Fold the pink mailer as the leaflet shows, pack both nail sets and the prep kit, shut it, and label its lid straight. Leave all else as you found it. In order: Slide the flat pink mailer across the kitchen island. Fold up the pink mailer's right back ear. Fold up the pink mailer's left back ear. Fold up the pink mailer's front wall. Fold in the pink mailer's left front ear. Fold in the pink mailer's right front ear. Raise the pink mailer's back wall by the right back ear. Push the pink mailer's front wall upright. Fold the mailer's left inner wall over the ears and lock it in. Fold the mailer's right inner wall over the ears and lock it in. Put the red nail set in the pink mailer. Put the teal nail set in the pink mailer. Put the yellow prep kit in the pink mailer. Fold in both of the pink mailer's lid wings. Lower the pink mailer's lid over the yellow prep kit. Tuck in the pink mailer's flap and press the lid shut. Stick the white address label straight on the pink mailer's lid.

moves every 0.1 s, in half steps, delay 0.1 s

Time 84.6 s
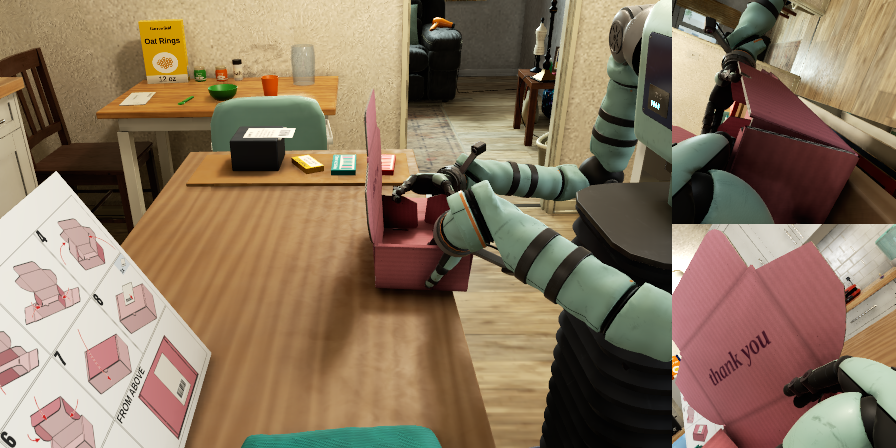C525 R538604504491501400401488509081t513494603i518589604m503590605e636615553 L533617456465592518484513402017t513473603i517443605m503443605e594593379

Rt501500500 L498494501t502484495i500512497m500507498
Rt498501500 L498494501t502483494m500507498
L499492503t502481493i499512496m500508497
Lt502480492i499512496
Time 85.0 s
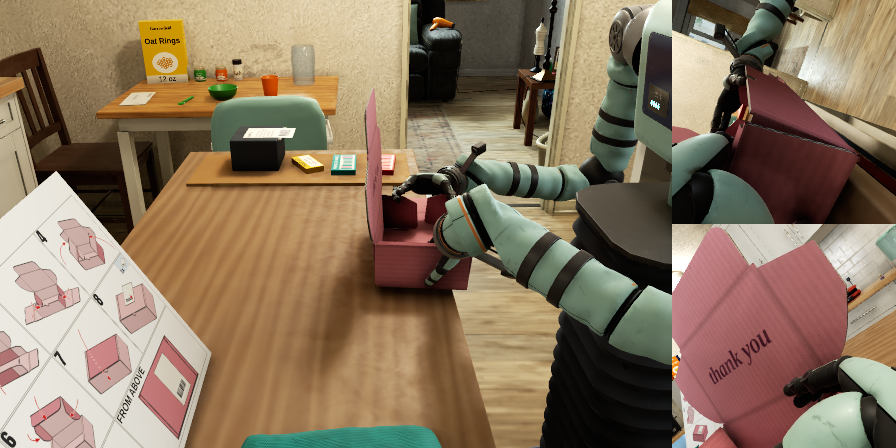C525 R538604504491501400401488509081t512494603i518589604m503590605e636615553 L533616456465591520484515402013t513472603i518446605m503446605e595593379

Rt501500500m490499500 Lt502478491i499512495m501508497
Rt498500500 L499496503i500512495
Lt502477490
Rt499500500m490499499 Lt502476489i500511496
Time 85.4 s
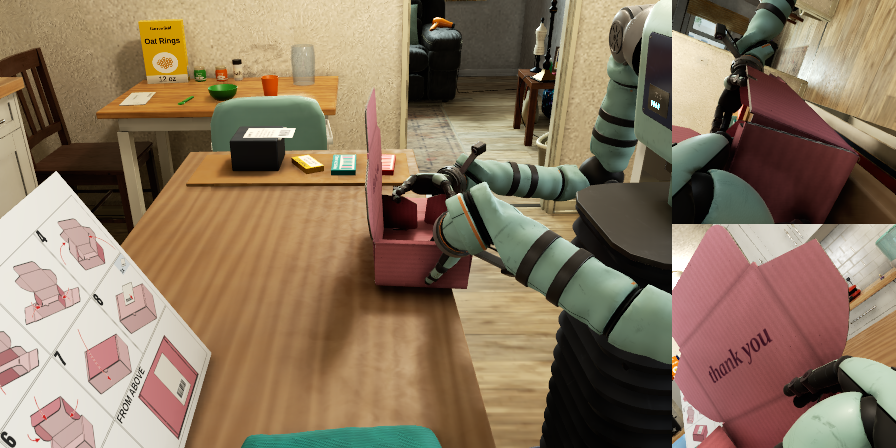C525 R538604504491501400401488509081t512494603i518589604m503590606e636615553 L533615456465591520484515402010t513471603i517449604m504449604e594593378

L501498502t502475489i499511496
Rt502500500 Lt503475488i499511496m500506497
Rt498501500 L499496504t503474487i499513495m500508497
Rt503497501 L499494504t503473486
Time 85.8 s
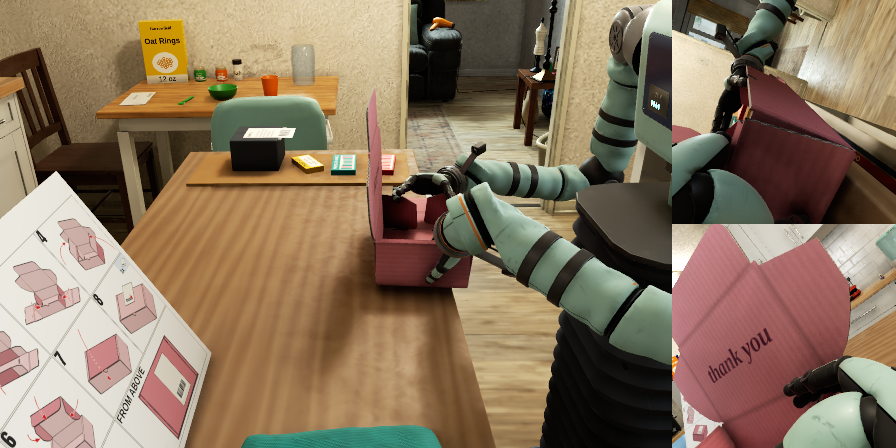C525 R538604504491501400401487509081t512494603i518589604m503590605e636615553 L533615455465592520484515402005t514469603i517452603m504451604e595593378

Rt501496500 L499494504i500513495m500508497
Rt500496500 L499494504t503471485i500514494
Rt499496499 L499494504t503471483
Rt497497499 L499492504t504470483i499515493m500508496
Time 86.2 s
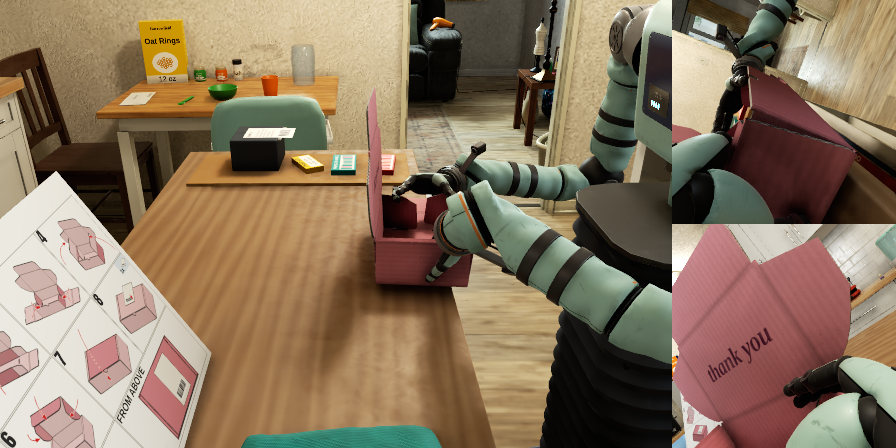C525 R538604504491501400401488509081t515491604i518589604m503590605e636615553 L533615456465591520484515402004t514469603i518453604m504451604e594592378

Rt495498499 Lt504469482m500509495
Rt494498499
Rt493498499
hold
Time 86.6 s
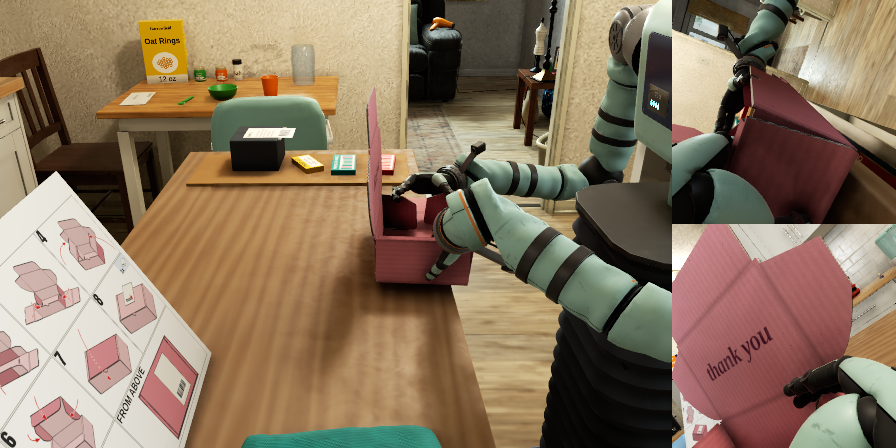C525 R538604504491501400401488509081t516489603i518589604m503589605e636615554 L533614456465591520484515402004t515469603i523453604m504452604e594592378

Rt492499499m490500499
R501502502
R502482506496498495500t493500499m492499499
R502474514503494495500t499504501i500497501m499498500
R507474521510486497500t503511503i500494502m504496501 L501496504500502500500i494515492m500509496
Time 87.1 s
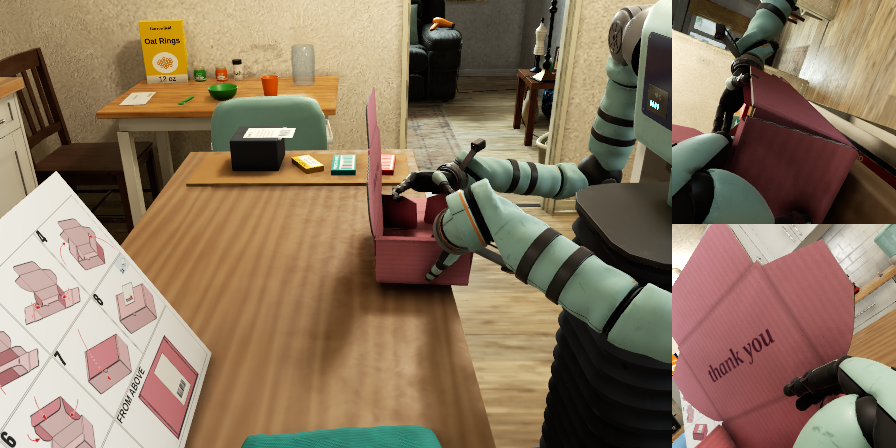C525 R538601505492502400401490508081t509489603i518589604m497589605e635614558 L532614456465591520484516402004t515468603i523453604m504451604e594592378

R513478527517482501500t503520504i499487503m506493501 L503498503
R516482531521480502500t502501500i499500500m503499500 L504504501t503476488i495512495m499508497
R514486531524478503500t501498500i500503499m502501500 L504510499t503479490i498510496m499507497
R512486530526478502500t500493499m501500500 L504514499
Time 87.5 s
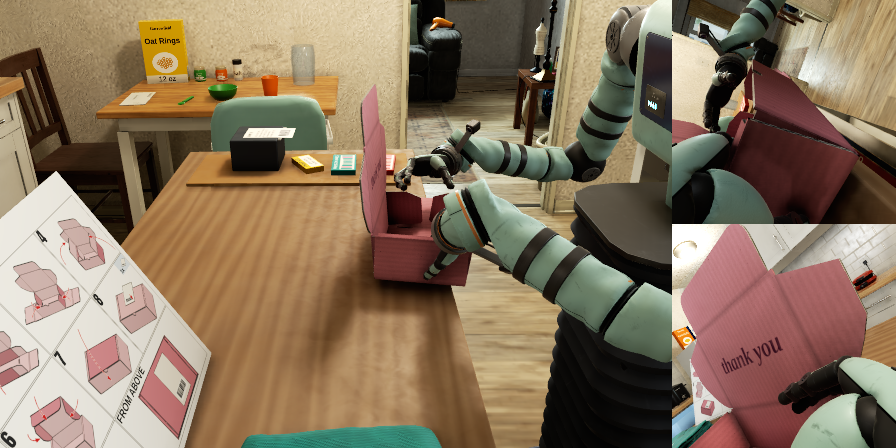C525 R540598510503514401401490495067t512502606i517580607m503584605e632610568 L532615456465591520484515403004t513468603i518452604m504450605e594592378

R512488530526478502500t500498500i501501500m500499500 L502514499t504477489i499512495m500508496
R513488529524478503500t500508501i500496501m500496500 L502514499t503479490i499511495e509512510
R513486529524478503500t500500499i500498500m500498500 L502514499m501507497
R515486529526478502500t500501499i500497500m500496500 L504516501t504476487i500513494m501508496
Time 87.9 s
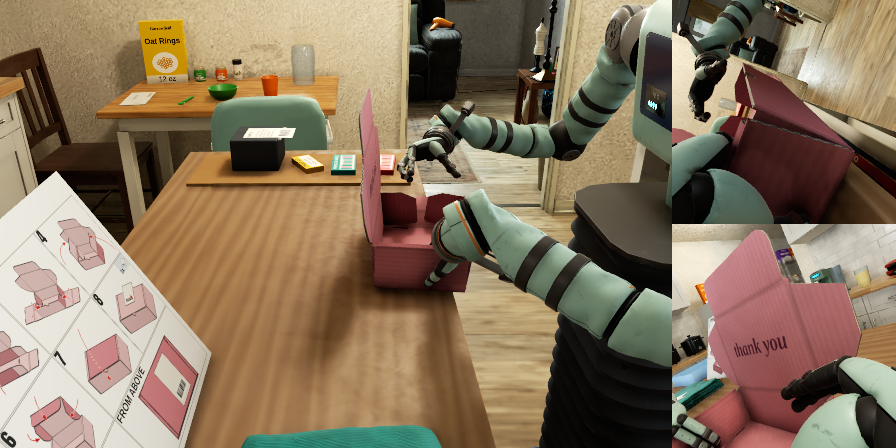C525 R543597517519533407403490477074t513497605i518584606m503584605e626602581 L532618456465591521484516403004t513467603i517451604m503451604e596594379

R513488529526478502500t500499499i500498499m500496500 L504520501t505473485i500515493m501509496
R511488528523480501500t500502500i500497500m500496500 L502524499t505471483i500519490m500510495
R511488528523480501500t500503500i500497500m500496500 L502526499
R511488528526478502500t500503500m500499500
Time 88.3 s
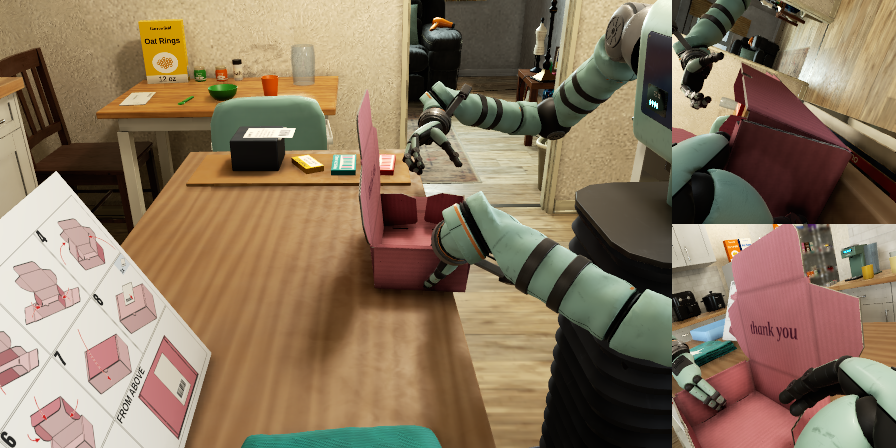C525 R546595524532550419408495460068t513499605i518580606m503579605e620592591 L533618456466592521484516403003t512467603i516452604m504451604e596594380

R509490520520484502500t500516501i500491501m500495500 Li499518491
Rt500499500i500500499m500499500
R500496500502498499500t500510500i500494500m500495500
Rt500494499i500502499m500501500
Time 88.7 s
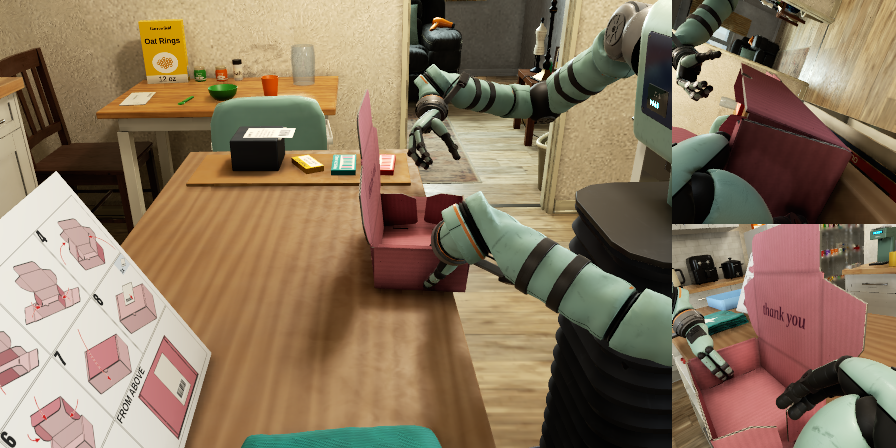C525 R548594529540560431413499450054t513508606i518574606m504575605e617586596 L533618456466592521484516403003t512467603i519452604m503451604e596594380

Rt500494499i500501500m500501500 Lt505472485
R504498501504494507500t500494499 L504518501t502486494i498508497m500505498
R511498507514486517500m500499500e501500502 L503508503t500500499i499500500m500500501
R517498514519482521500t500502500i500498500 L504500505t500501500i500499500m500499500
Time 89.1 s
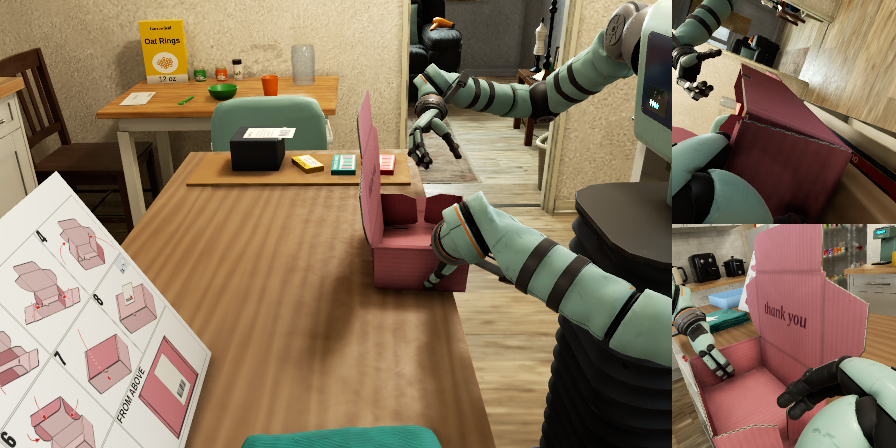C525 R549594529540564434415498447060t513503605i518576606m504576605e617585596 L533618456466592521484516403004t512468603i519452604m503451604e596594380

R519498515520482523500t500509500i500494500m500497499 L504496505t500501500i501498500m500498500
R519500515518482524500t500502500i500501500m500499500 L504494505t500501500i501498500m500497500
R519502515517482526500t500508500i500497500m500497500 Lt500502500i501497500m500497500
R519502515515484527500t500498500i500500499m500499500 L503490501t500511500i500491500m500491500
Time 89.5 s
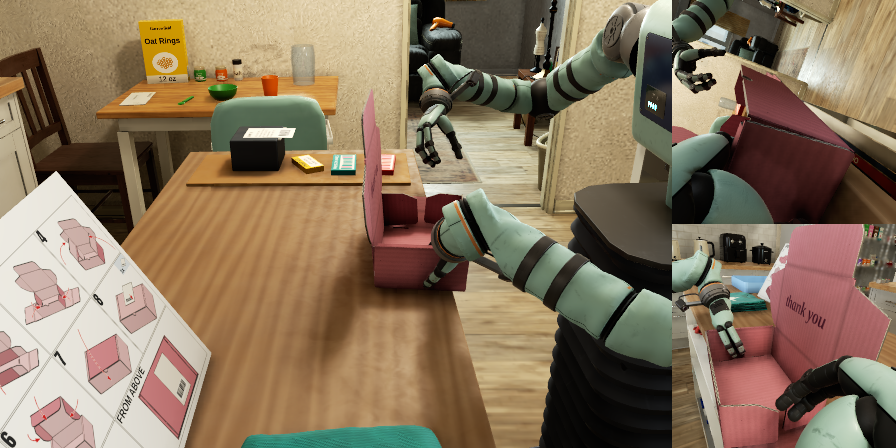C525 R552595532536577447423493437053t513508605i518573606m504573605e618584598 L533618457466592521484516403009t512470603i520449604m503448604e595594380

R519504515513486527500t500499500i500501500 L502482499t500508501i499493500m500495500
R517506514510488531500t500497500i500501500 L502472499497500497500t501508501i498493501m500495501
R515508514508488531500t500499500i500499500m500499500 L502460499494500489500t501503501i498498501m500499501
R516508516506488532500e535528485 L501454502490498482500t500504501i499497501m501496501
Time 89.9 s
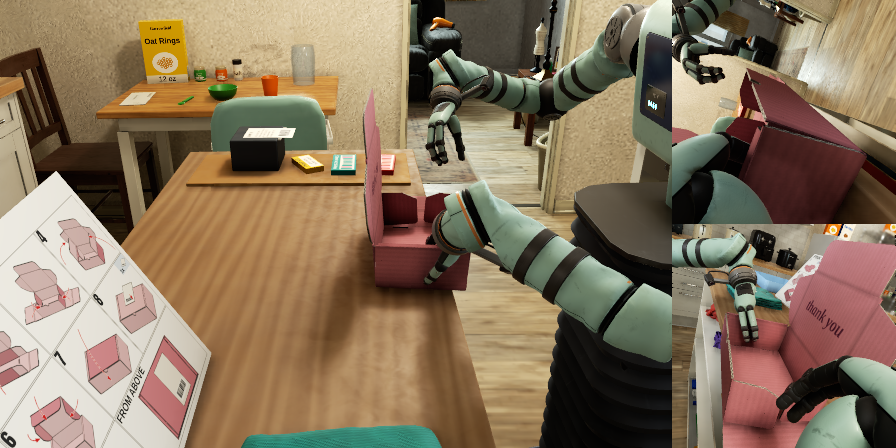C525 R555597536522588459433483428053t513507605i518574605m504572605e623585598 L533614458466592520484515402025t512479604i519441605m503442605e594593379

R516510516505490534500i500499500 L501456502486498475500t500501500i499500500m501499500
R516512516503490535500t500502500i500498500 L501458502482498470500t500504500i500497500m500496500
R515512514502490533500t500507500i500496500m500498500 L501458504481498468500t501500500i499500500m500500499
R514508510502492527500t500502500i500498500m500499500 L500462515483498472500t500503500i500497500m500497500
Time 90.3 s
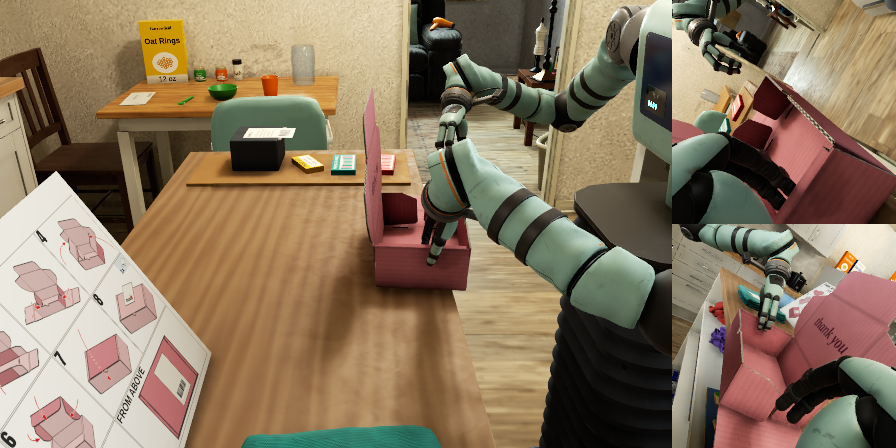C525 R557600541499593463447468421051t513508605i518571605m504571605e635593593 L533604458486599508488506401032t513483604i518439605m503438605e579578379

R509506508502496518500t500499500i500501500 L498468532487498479500t500501500i500499500m500499500
R506502505501498510500i500501500 L496484554494498487500t500503500i500497500m500497500
Ri500501500 L497502570498498494500t500501500i500499500m500499500e471506562
L500530559499496498500t500504500i500496500m500496500
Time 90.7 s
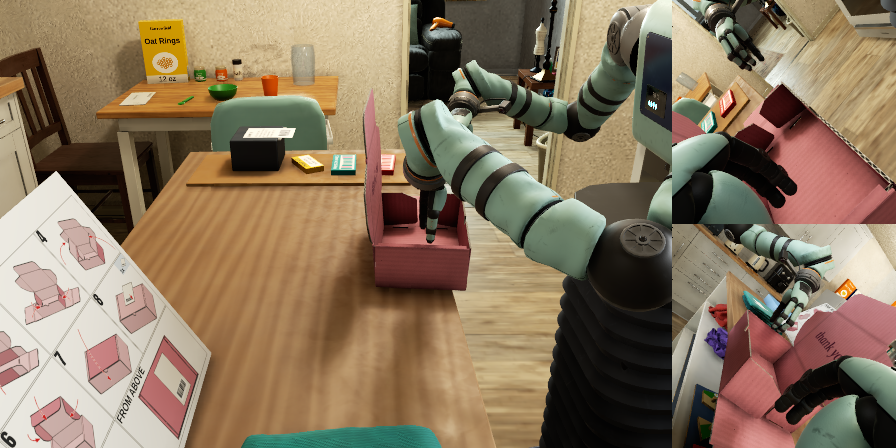C525 R558601542489592463454462420049t513509605i518570605m504570605e638595591 L533600464499600500489500401035t513484604i518437605m504437605e571572386

L501562531501492502500t500501500i500499500m500499500
L503572510501492502500t500504500i500497500m500497500
L502560499
L501550497
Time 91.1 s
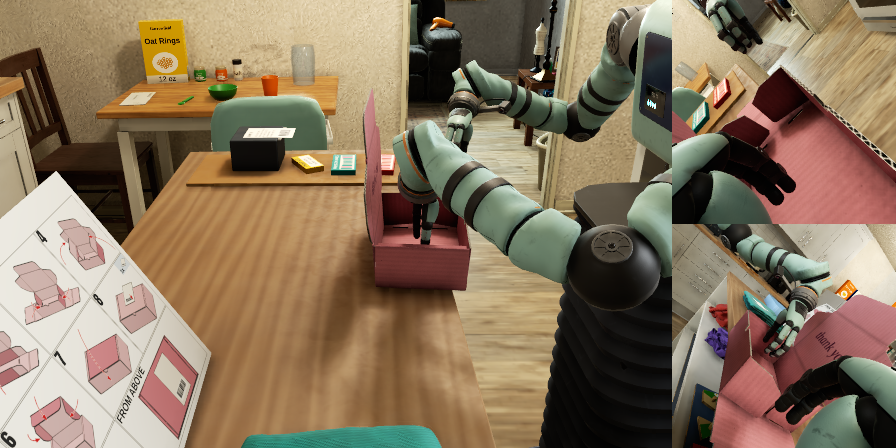C525 R558601543489592463454462419050t513508605i518570605m504570605e638595591 L533611473500600499494499400040t513487604i518434605m503434605e572579393

L502544499
L502530499
L503512497
Li500498500
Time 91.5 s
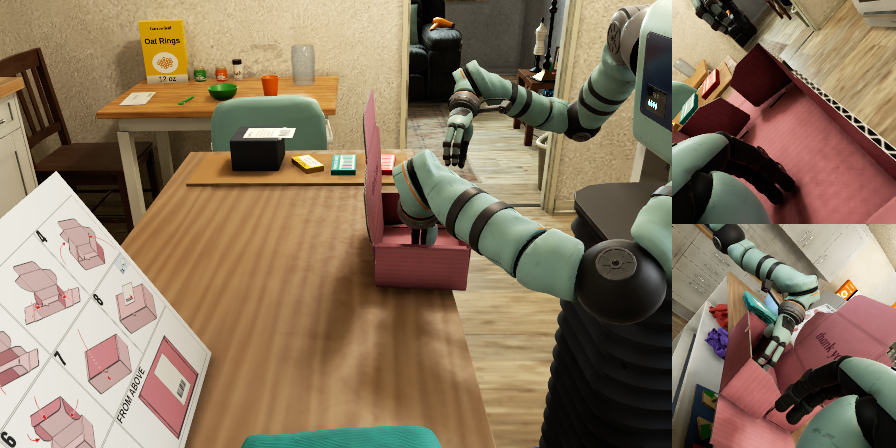C525 R559601542489592463454462419050t513508605i518570605m504570605e638595591 L532619473500600500494500400043t512489604i518434605m504434605e574584395

hold
Lm500498501
hold
R501504504497500503500 Lt501500501i501498501
R510524524487506512500
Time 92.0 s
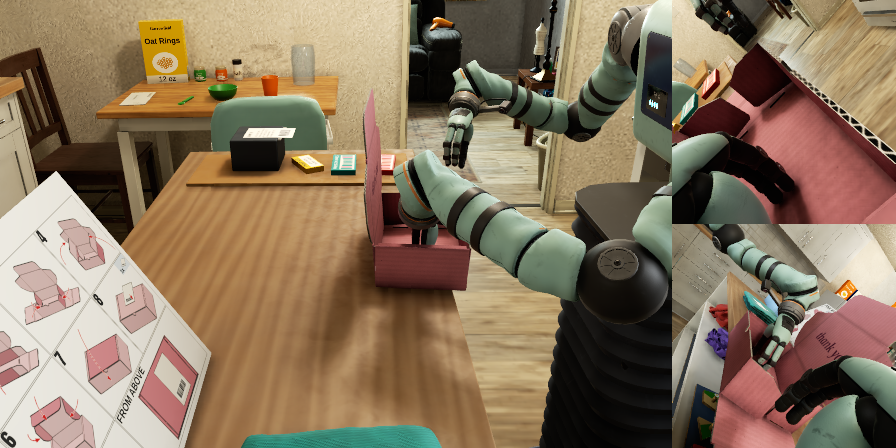C525 R559601542489592463454462419050t513508605i518570605m504570605e638595591 L533619473500600500494500400043t512489604i517433605m503433605e574584395

R516546545479512521500e565546440 Li501497501m500498501
R519556553478514524500e564546429
R518558551478514524500e548536432 Lt501501500
R514564544476514522500 L501512497500500500500m500498501
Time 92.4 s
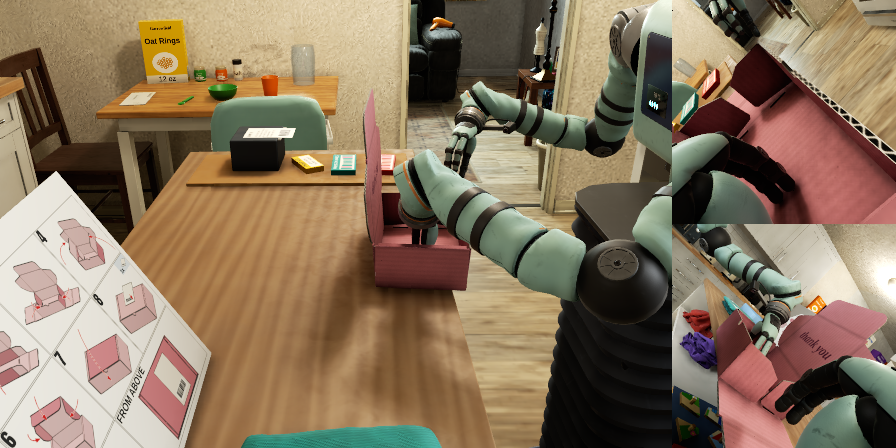C525 R561610550475584452455446429050t513508605i518570605m504570605e649603580 L533619473500600500494500400043t512488605i518433605m504433605e574584395

R508574531478514522500
R497584511479514519500
R488584489481514514500 Lt501502500i500496500
R482552464490508509500
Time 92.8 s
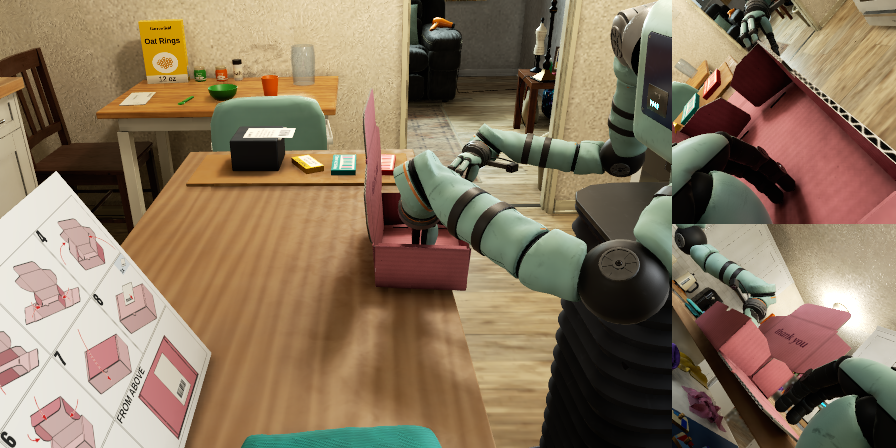C525 R561628556455567441459425447050t513508605i518570605m504570605e652611563 L532619473500600500494500400043t513488604i518433606m504433605e574584395

R482514449499502503500t500498500i500502500m500502500 Lm499497500
R487478458503498497500
R491454471503492497500t500498500i500502500m500503500
R492440482505488496500e491494524
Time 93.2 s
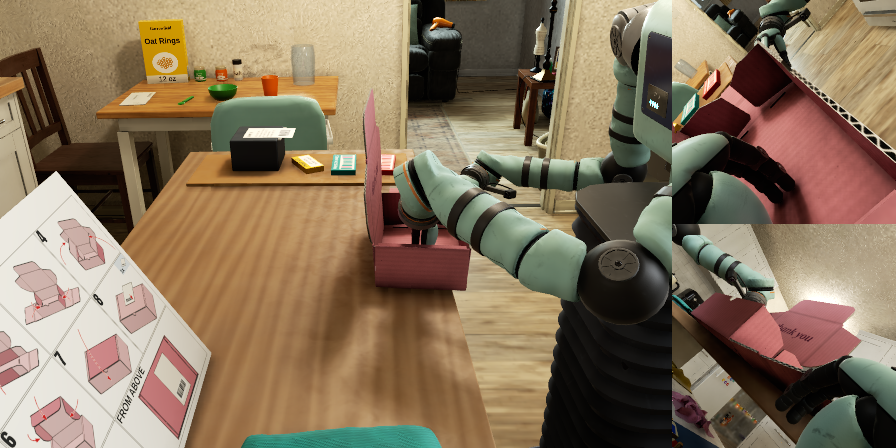C525 R558631548452564440460423450052t512507605i518572605m503571605e651613558 L532619473500600500494500400043t513488604i518433605m503432605e574584395

R491432484507484496500t500499500m500502500e484492535 Lm500498501
R490428480507482496500m500502500 Lt502502501i500496500
R485432473509480495500 Li500495500
R475438466509474495500
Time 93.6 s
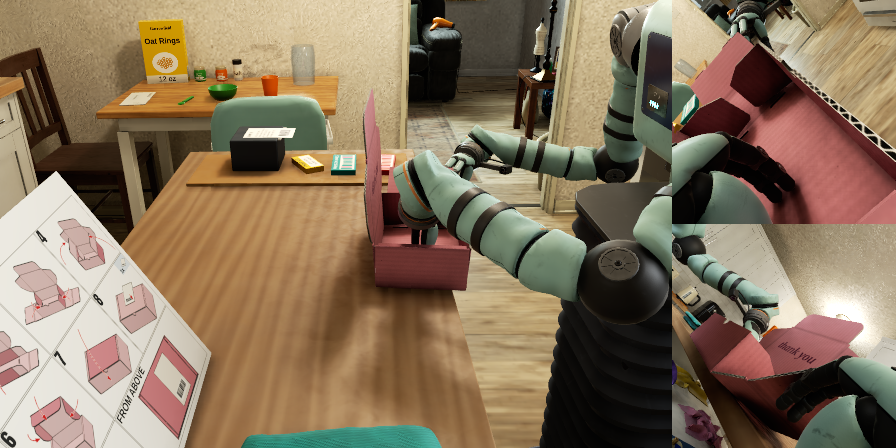C525 R556617544461569439463427442054t512506605i518573605m504573605e648611565 L532619473500600500494500400044t513488604i518433605m503432605e574584395

R466446460509470495500 Lm500498501
R463448457509470495500 Lt502502500i500499500m500498501
R463450455510472497500 Lt501500500m500499500
R464456453511480496500 Lt500495499i500504500m500501500
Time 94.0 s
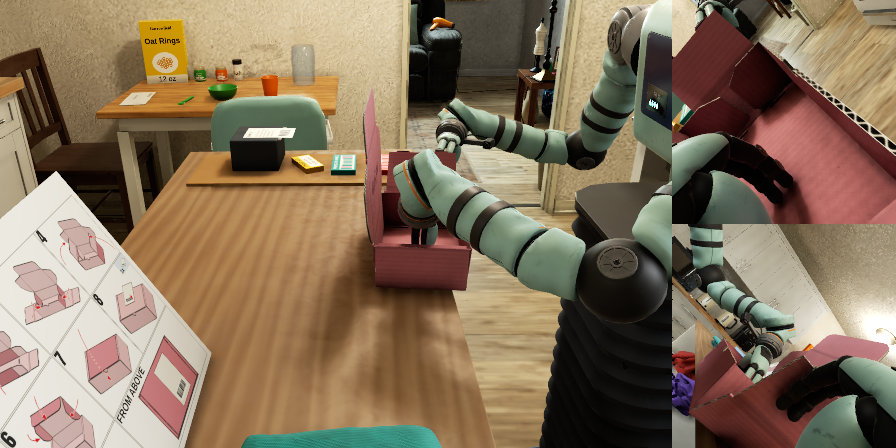C525 R550606536477574437474433430054t512506605i518573605m504573605e633606576 L532619473500600500494500400046t513489605i518429605m503433605e574584395

R468462451513488496500e430482505 Lt500490499i500507500m500503500
R470470451516492497500 Lt501488499i500508500m500504500
R474476450516492497500
R476482451518494496500 Lt501493500m500501500
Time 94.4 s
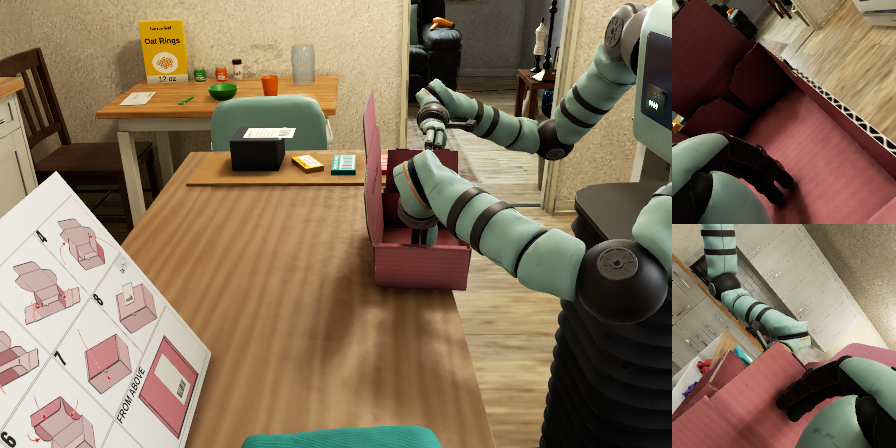C525 R543598525487582445482443420054t512506605i518573605m504573605e614601578 L532619473500600500494500400039t513485604i518431605m503435605e574584395

R479488452520494496500 Lt500498500m500499500
R484496449523494495500m499501501 Lt500502500i500504500m500498500
R488504449530494495500m499500501 Lt500503500i500502500
R492514454534492495500i500503500 Lt500503500i500501500m500498500
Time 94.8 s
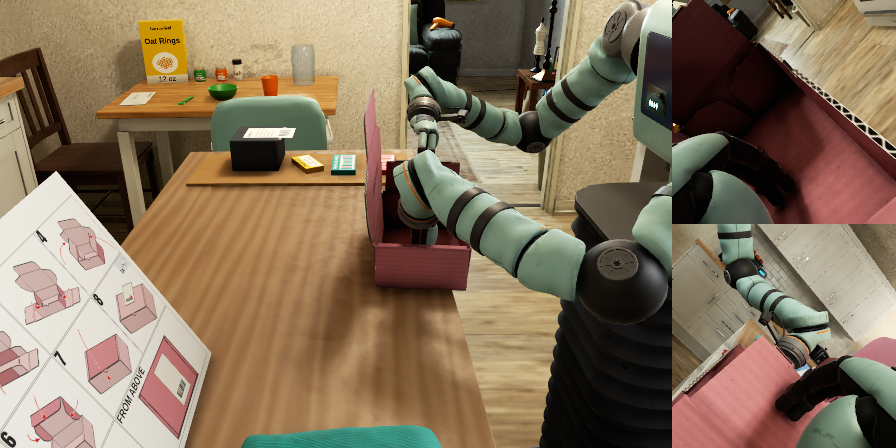C525 R539596514493591459484458411053t512506605i518571605m503573605e602595578 L532619474500600500494500400036t513483604i518434605m503435605e574584395

R494522462534492495500m500501500e453480485 Lt500504500
R496530474528496502500m500502500 Li500499500
R499536484524500509500i500499500m500501500 Lt500504501
R503538491521500519500t500501500m500501500
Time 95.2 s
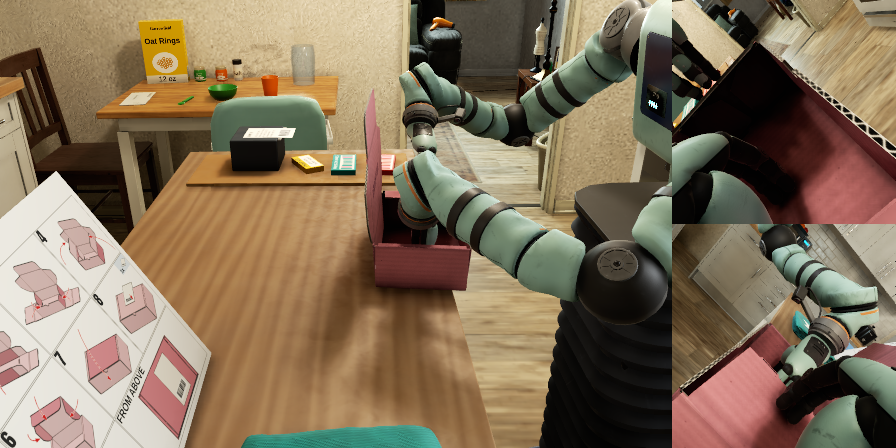C525 R538603508494598481488480403054t512506605i518574605m503572605e596593575 L532620474500600501494501400037t513483603i518434605m503434605e574584395

R505536496517502522500t500503500i500497500m500497500 Lt500505501
R504534499515502522500t500504500m500498500
R504530499516502524500t501508500i500495500m500497500
R504528501515502522500t500505500i500496500
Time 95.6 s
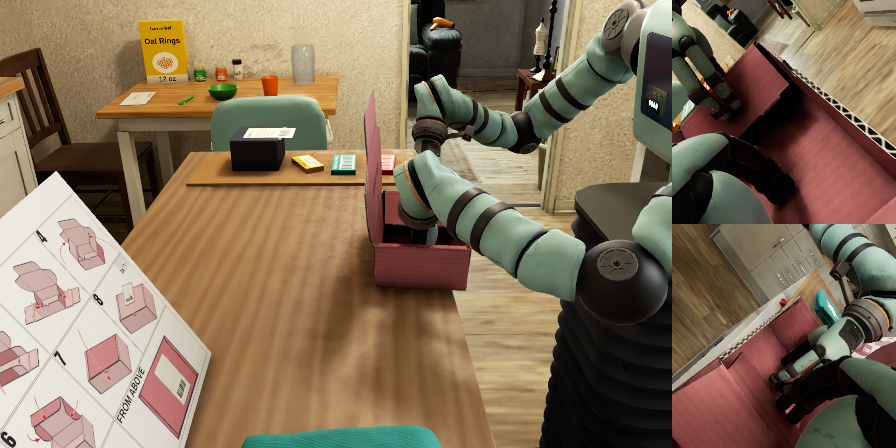C525 R538610508480598492489490401050t512508605i518571605m503571605e600597573 L532620473500600500494500400037t513483604i518433605m503433605e574584395

R505528503514504519500t500506500i500495500m500496500e529524487
R506528505513504515500t500505499i500495500m500496499e529522487
R504522505512504513500t500505499i500494500m500496499e524516490
R500512506t500504499i500494500m500496500
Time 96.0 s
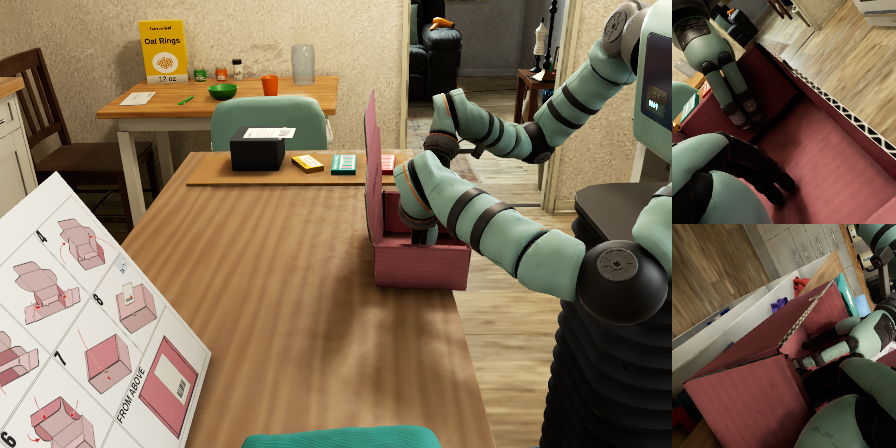C525 R538616509465594504487499401038t513516604i517567605m503566605e608603571 L532620473500600500494500400037t513483604i518433605m503433605e574584395

R497504505t500503499i500494499m500496500
Rt500504499i500494499m500496500
R496500501t500505500i500494500m500496500
Rt500506500i500493500
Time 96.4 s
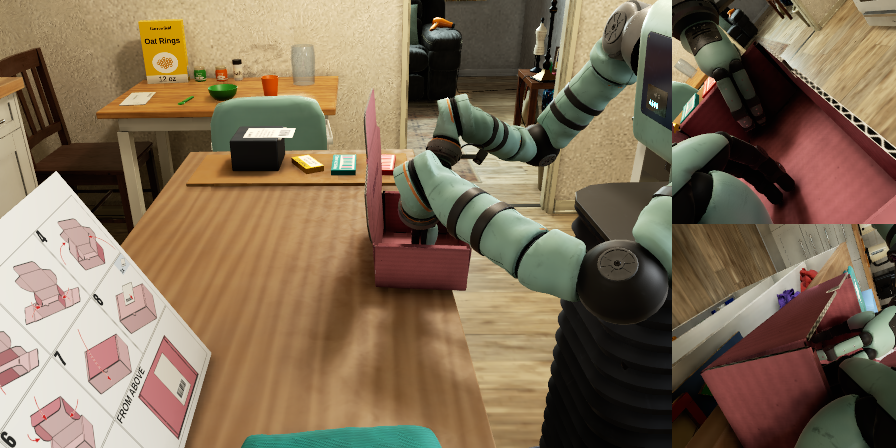C525 R538618510463593506487501401031t513520603i518564605m503563605e608603571 L532620473500600500494500400037t513483604i518433605m503433605e574584395

R499498503t500506499i500492499m500496499
R499498504498498501500t501507498i500490498m500495499
R499498504494496502500t501508498i499489498m500494499
R500496506488496502500t501508498
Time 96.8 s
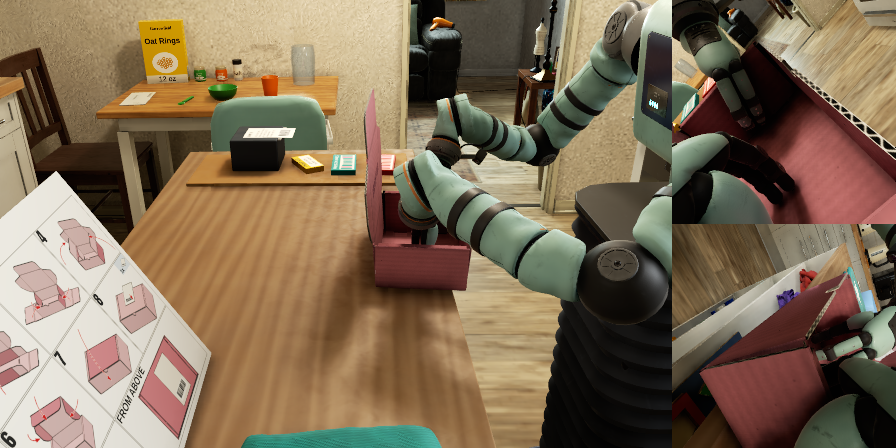C525 R538618510463593505488500401024t513524603i518561605m503560605e608603571 L532620473500600500494500400037t513482604i518433605m503433605e574584395

R500492506485496500500t500509498i499489498m501494499
R500492506486494502500t500510497i500488497m501493498
R500490506486494502500t500511497i500486497m500492498
R502488506488496502500t500512497i500485497
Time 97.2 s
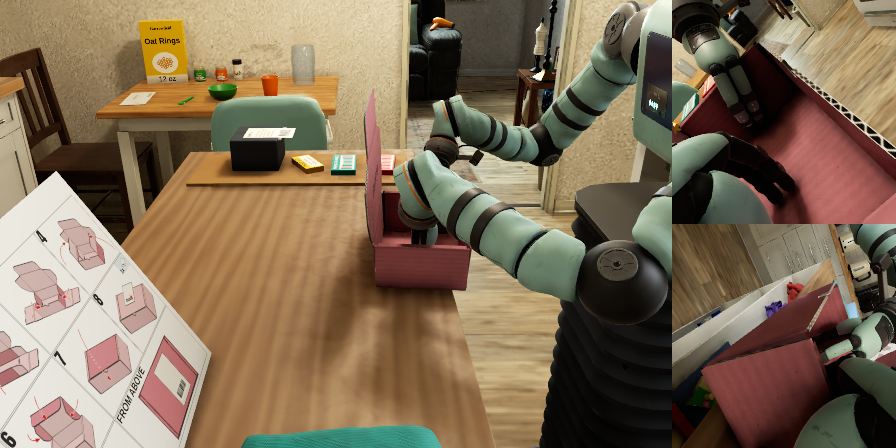C525 R538617511462592494492491401022t514526603i518561605m504559605e611603572 L532620473500600500494500400037t513482604i518433605m503433605e574584395

R502488506490498503500t500513496i499485496m500492497
R501488504494498502500t500515495i499484495m500491497
R501488502t500516494i499485495m500491497
R501488502t500517494i499486496
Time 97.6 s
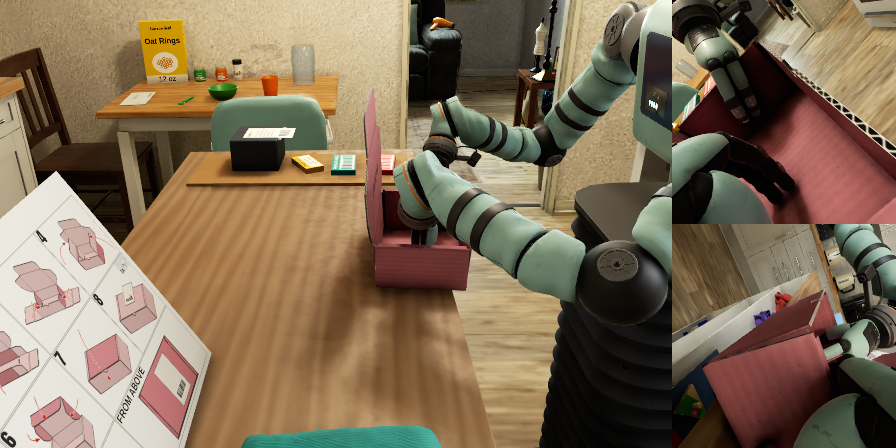C525 R538616511461591487494484401015t514528603i518556605m503556605e613604573 L532619474500600501494501400037t513483604i518433605m503433605e574584395

R500488500t500517493i499487496m501493498
Rt501518493i499487496m501493498
Rt501519492i500487496m501493498
R501492497t501520491m500494498
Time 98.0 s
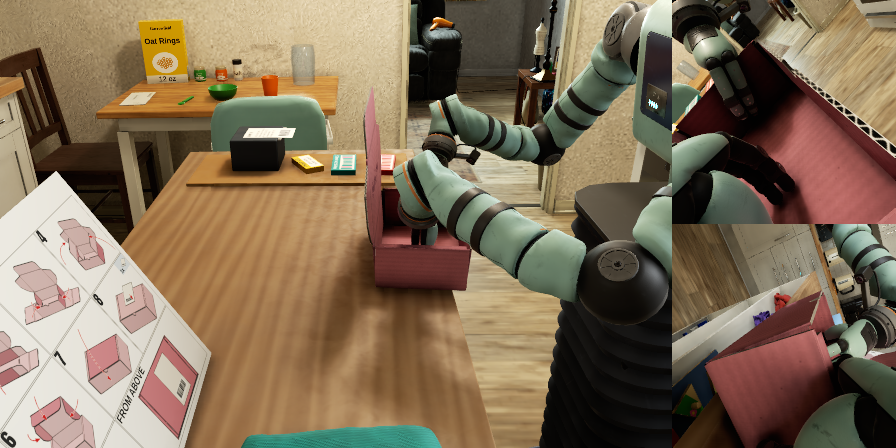C525 R538616512461591487494484401007t514531603i517550604m504551604e613603573 L532619474500600501494501400039t513485604i518434604m503434604e574584394

Rt501522490i500488496m500494498
R501494497t501524489i499487495m500493498 L503514495
R501500497t501525487i499486494m500492497
R503508497t501527486i498485493m500491496
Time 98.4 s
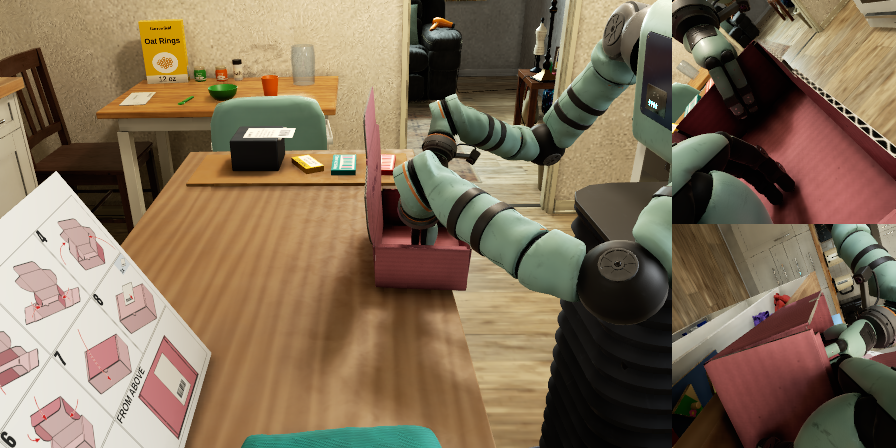C525 R537616512461591487494484402004t514532603i518548604m504549604e613603573 L532619474500600501494501400039t513485604i518434604m503434604e574584394

R503510497t501528486i498484493
R501512496
R499516496
R499520496
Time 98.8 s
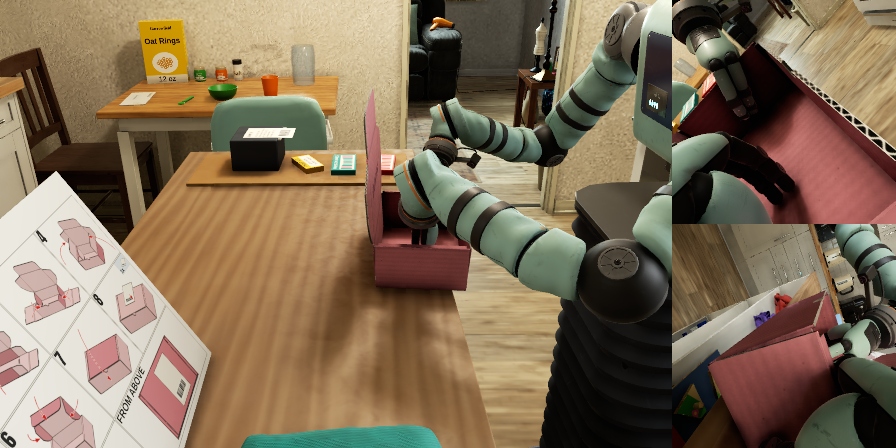C525 R538617512461591487494483402003t512532603i515548604m503548604e614604573 L533619474500600500494500400039t513485604i517434605m503434605e574584395

R499526496t505527486i502482492m501490496e508512485
R497530497
R497530497
hold
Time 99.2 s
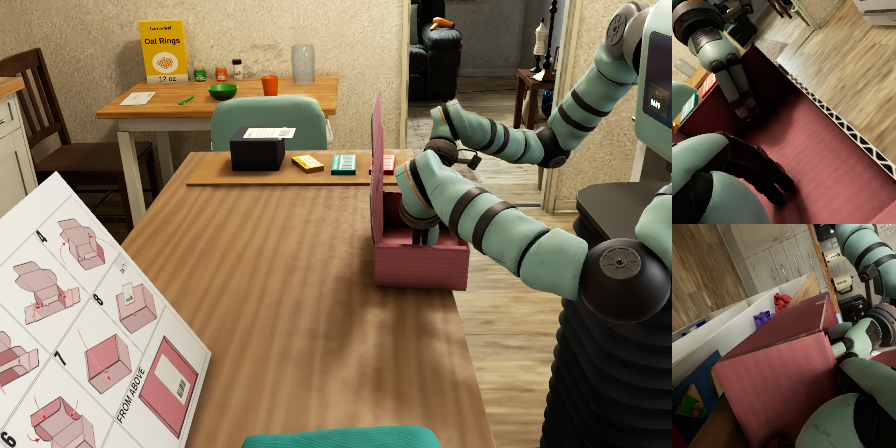C525 R538618512461591487494483402003t511532603i514548604m504548604e614605572 L533619473499600500494500400039t512485604i517433605m503433605e574584395

hold
hold
R497518497 L500464500
R497510497 L501418502
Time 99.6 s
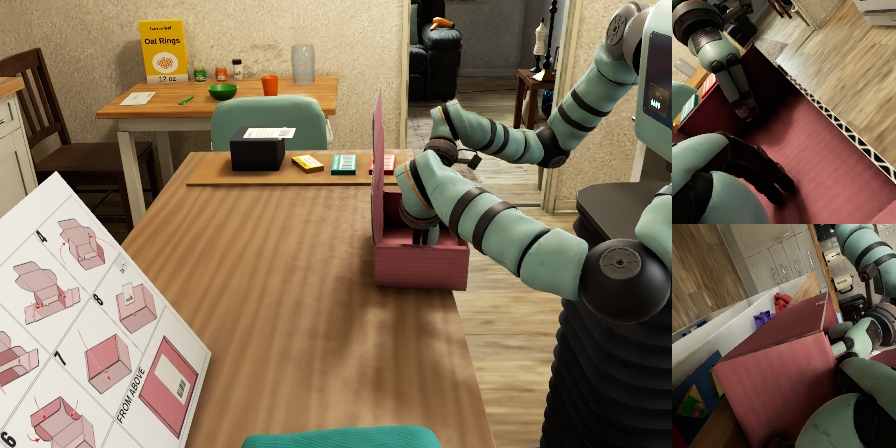C525 R538618512461591487494483402003t511533603i514548604m504549605e614605572 L533619473500600500494500400040t512486604i517433605m503433605e574584395

R497504497 L505394494500498500500t500502500i500499500m500499500e474450483
R497502497 L513398481500496500500t500502500
R493502498 L520422462502488499500
R485502500500498500500 L521448447502478499500
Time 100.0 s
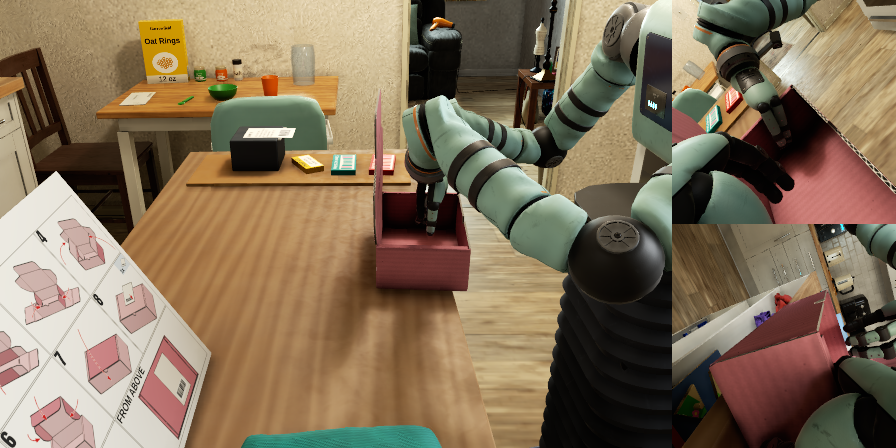C525 R537618511461591487494483402003t512533603i514548605m504549605e613604572 L534598471499600500497500400043t513488604i518432605m503432605e570574390

R469502501500496500500 L522468436502470499500
R454502502500496500500 L521478433502464499500
R446502502500494500500 L521484433504462499500
R445502505500494500500e454486479 L521484433502464499500e553492437
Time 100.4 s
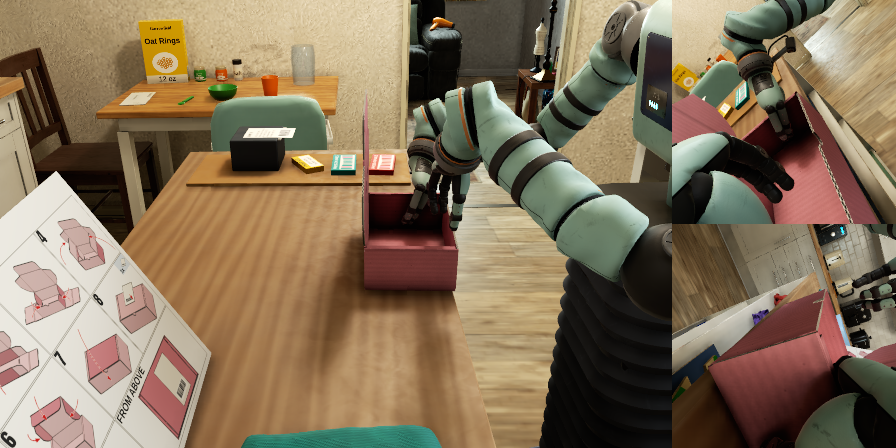C525 R530618511462591485497483401003t512533603i514548605m504549605e608602571 L539592457499600501522502402044t513489604i518432605m503432605e576570376

R445502505501494502500t504526487i502481491 L521484433503464501500
R447502504503494501500t503520491i502485493m500492496 L521484435503464501500
R455502504t501507498i500495499m500497499 L521484435502464499500
R465502503500498500500t500499500i498500500m500501500 L519484435502464499500
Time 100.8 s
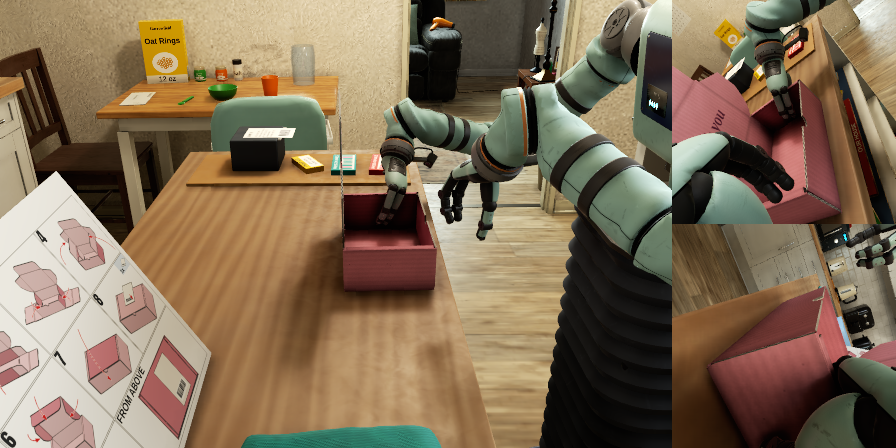C525 R518617512463591484502484401004t512533603i516548605m505549605e597598568 L544588442497600503548504412044t513489604i518432605m503432605e589566362

R480500502t500499500i499501500m500501500 L517486446502470499500
Rt500499500i499502500m500501500 L515490460500478500500
Rt501498500i499502500m500502500 L509494481500488500500
Rt501494500i500506500m500505500 L505496494
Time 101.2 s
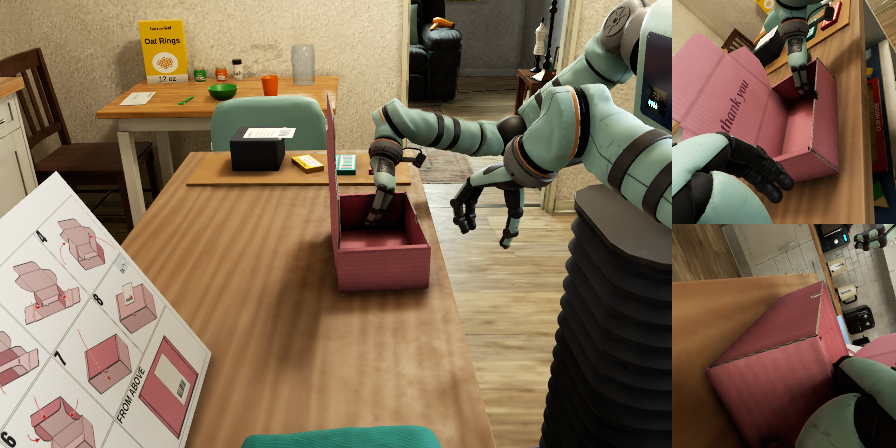C525 R514618512463591484503483401009t511530603i514551605m504552606e593596566 L547586431496600504565506424044t513489604i518432605m503432605e602559352

Rt501488501i501509500m500509500
R503494501m499507500
R502478499
R502460499501500497500t500498500i501501500m499500499
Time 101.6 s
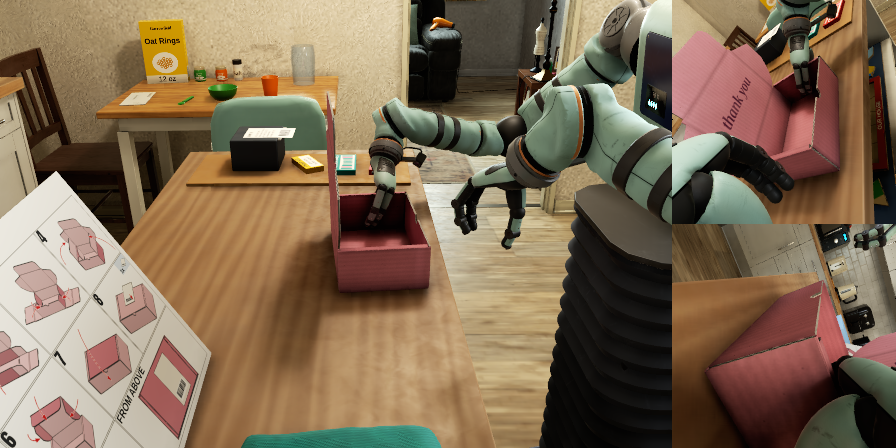C525 R514617512463591484503483401027t512520604i515559605m504560606e593596566 L547586431496600504565505424044t513489604i518432605m503432605e602559351

R502454499506502486500t500498500i502502500m500502499
R502454499511504474500i502502500m500502500
R499456498513506467500t501497500i502503500m500503500
R499458498512506465500t501497500i501503500m500503500
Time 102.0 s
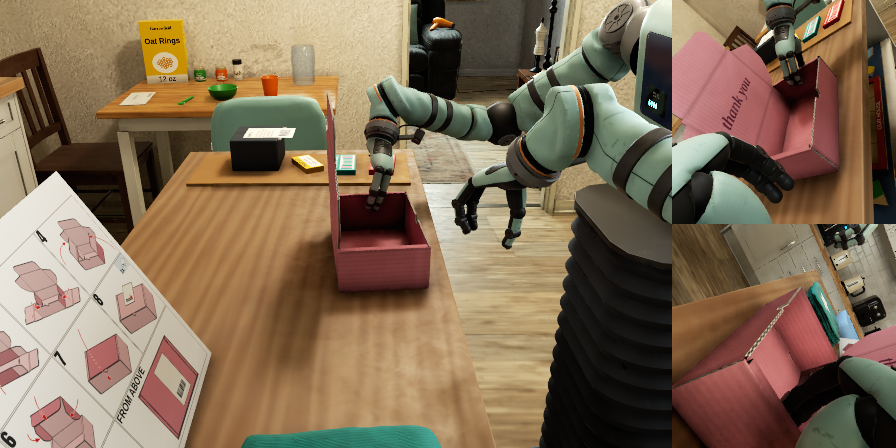C525 R514608512475596490499489401031t512518604i517561605m503561605e587589569 L547586431496600504565505424044t513489604i518432605m503432605e602559351

R504458501511508467500m500502500 L503498501
R514460504510510472500
R532464515505518482500
R550468526499528492500e531504545
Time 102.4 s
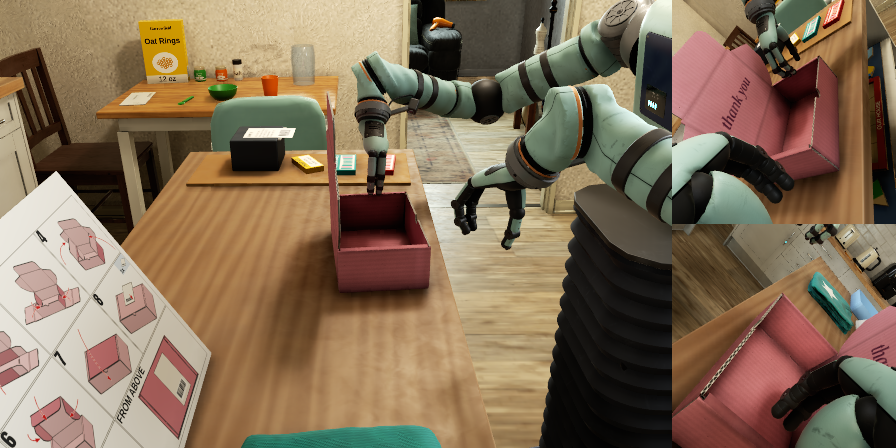C525 R518599513498600499487499401036t513515604i518564605m503564605e579577572 L547586431497600504565505424044t513489604i518432605m503432605e602559351

R561472533497534499500
R565474534498536501500
R568476535496536499500
R565476534496538499500
